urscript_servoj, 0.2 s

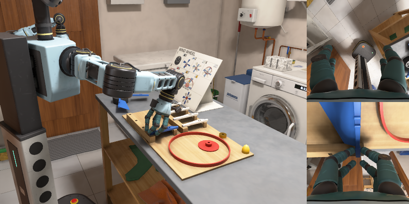R joints 82 109 -96 118 -82 100 -59, 216 -453 56, -41 14 -90, -36 -93 2, 10, tips 19 -13 131, 19 13 132, -19 12 131, -19 -12 131. L joints 147 93 -123 119 -80 112 -26, 349 401 216, 0 0 -100, 57 -82 0, 112, tips 19 66 131, 19 -66 131, -19 -66 131, -19 66 131. Torso joints 689. Base. Camera -475 -1073 553, 69 62 -37, 67 -75 0
servoj([1.4392, 1.8964, -1.6688, 2.0601, -1.4287, 1.7518, -1.0278]) # right
rq_move(233) # right
set_thumb([0.019, -0.013, 0.131]) # right
set_index([0.019, 0.013, 0.132]) # right
set_middle([-0.019, 0.012, 0.131]) # right
set_ring([-0.019, -0.012, 0.131]) # right
servoj([2.5702, 1.6173, -2.1487, 2.0727, -1.3965, 1.9582, -0.4599]) # left
rq_move(0) # left
set_thumb([0.019, 0.066, 0.131]) # left
set_index([0.019, -0.066, 0.131]) # left
set_middle([-0.019, -0.066, 0.131]) # left
set_ring([-0.019, 0.066, 0.131]) # left
set_torso([0.689])
set_base([0.000, 0.000, 0.0000])

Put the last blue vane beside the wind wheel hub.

servoj([1.4389, 1.8973, -1.6697, 2.0612, -1.4297, 1.7499, -1.0285]) # right
rq_move(227) # right
set_thumb([0.019, -0.014, 0.131]) # right
set_index([0.019, 0.014, 0.131]) # right
set_middle([-0.019, 0.008, 0.131]) # right
set_ring([-0.019, -0.008, 0.131]) # right
set_base([0.000, 0.000, -0.0002])
